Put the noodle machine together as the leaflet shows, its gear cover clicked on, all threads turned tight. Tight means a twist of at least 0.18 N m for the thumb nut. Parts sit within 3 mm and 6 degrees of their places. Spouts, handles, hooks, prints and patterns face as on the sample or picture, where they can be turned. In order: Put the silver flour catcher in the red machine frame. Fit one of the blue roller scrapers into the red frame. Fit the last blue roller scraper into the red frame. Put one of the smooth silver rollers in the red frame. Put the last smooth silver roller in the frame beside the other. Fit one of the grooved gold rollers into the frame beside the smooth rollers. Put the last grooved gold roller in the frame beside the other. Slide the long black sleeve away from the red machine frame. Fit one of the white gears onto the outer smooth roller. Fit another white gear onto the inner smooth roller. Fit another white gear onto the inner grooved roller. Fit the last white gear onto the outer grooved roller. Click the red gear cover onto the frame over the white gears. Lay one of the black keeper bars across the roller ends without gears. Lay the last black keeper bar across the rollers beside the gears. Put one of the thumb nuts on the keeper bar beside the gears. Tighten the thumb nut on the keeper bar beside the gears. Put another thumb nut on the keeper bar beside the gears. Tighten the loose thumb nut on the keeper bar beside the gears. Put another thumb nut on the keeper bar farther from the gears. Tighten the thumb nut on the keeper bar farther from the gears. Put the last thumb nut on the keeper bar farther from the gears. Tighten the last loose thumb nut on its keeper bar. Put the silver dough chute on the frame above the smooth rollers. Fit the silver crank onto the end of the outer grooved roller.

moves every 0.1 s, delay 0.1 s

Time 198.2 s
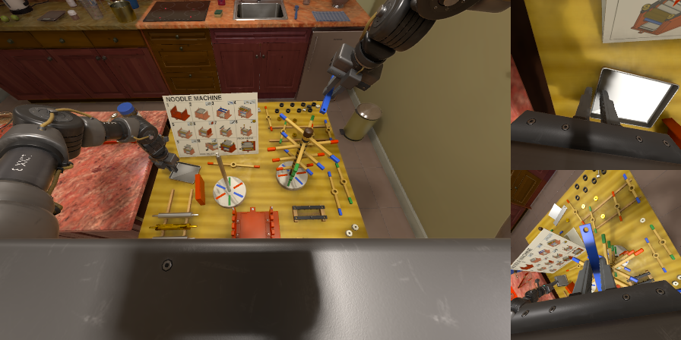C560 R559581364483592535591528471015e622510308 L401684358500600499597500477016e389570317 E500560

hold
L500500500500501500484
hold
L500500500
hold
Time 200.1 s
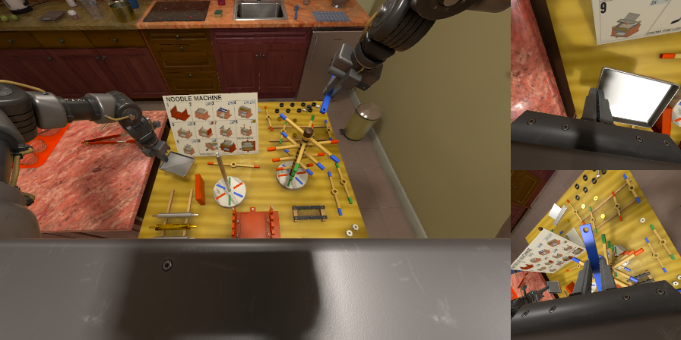C560 R559581364483592535591528471015e622510308 L401658358499600501594501466002e380551314 E500560

L500426500499511500500
L501425500499511500500
L503426498499511500500
L507426496499511500500
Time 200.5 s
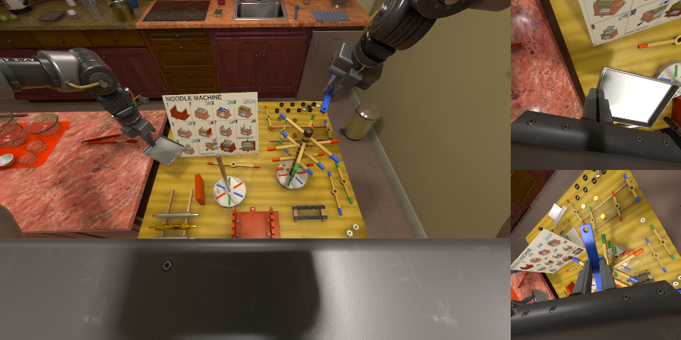C560 R559580364483592535591528471015e622510307 L401625358499600500587501451002e376527309 E500560

L515429491500511500500
L526433486500511500500e506458489
L539443479499511500500e513455491
L550455473499511500500e518459495
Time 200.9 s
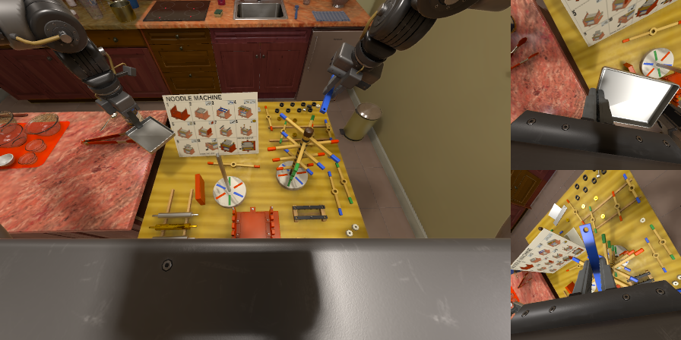C560 R559581364483592535591528471015e622510308 L408599355499600501579501439002e378512304 E500560

L558470468499511500500e519470499
L562482465499511499500e521480505
L564491464499511499500
L565497464499511499500
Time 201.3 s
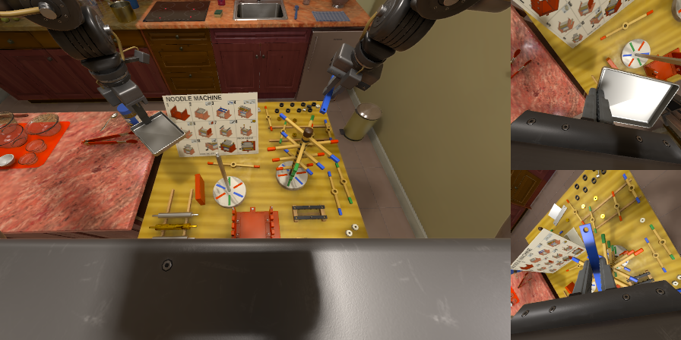C560 R559581364483592535591528471015e622510308 L426589344499600501571502429002e383503304 E500560

L565500464499511500500
L567500463498511500500e544488521
L567500463499511499500e550487519
L567500462499511499500e555487518
